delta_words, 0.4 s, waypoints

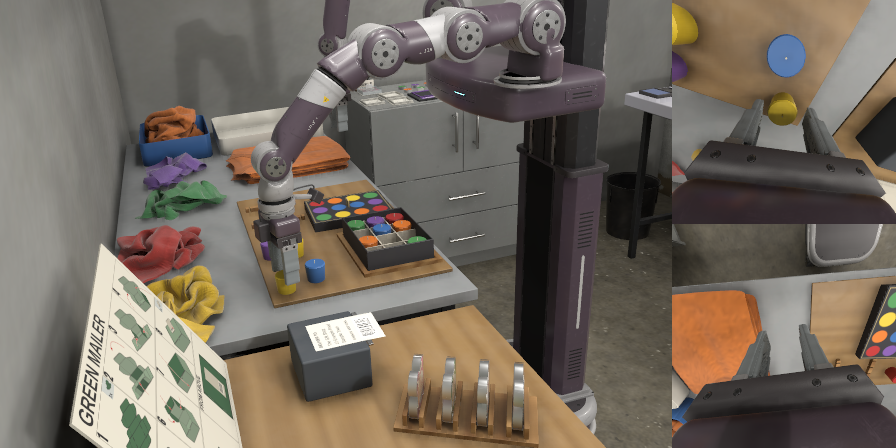R -30 476 1767, 0 100 -1, 36 -1 -93, 42. L -146 580 1108, 0 100 0, 45 0 -89, 56. Base. Camera 634, -3 40 91, 100 8 0

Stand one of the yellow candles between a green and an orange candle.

R away 1 L right 0 tipaway 0 close 50 B500500500
